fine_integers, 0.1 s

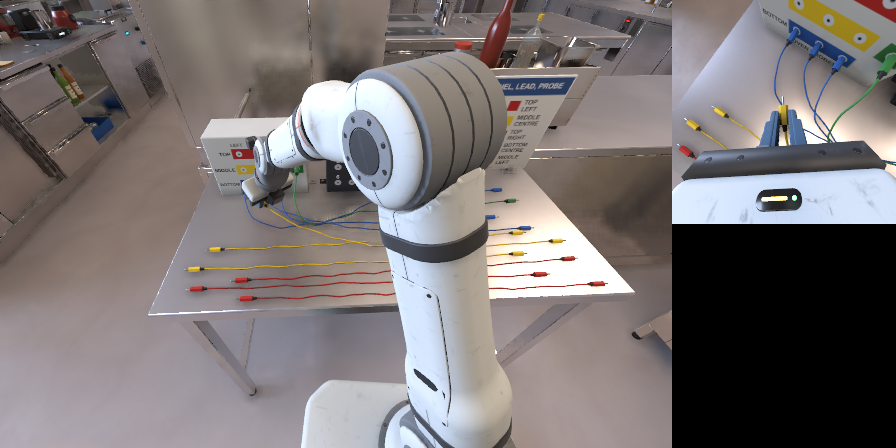R 544 376 112, 36 36 -86, 70 -71 0, 12. Base. Head 3 46. Camera 4 154 591, 70 4 -72, 5 -100 0
54391,37559,11182,-26344,-10843,-7170,1245,0,0,0,535,7982

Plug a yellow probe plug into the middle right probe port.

56394,37042,11545,-27541,-8610,-7500,45,13,0,0,533,7982
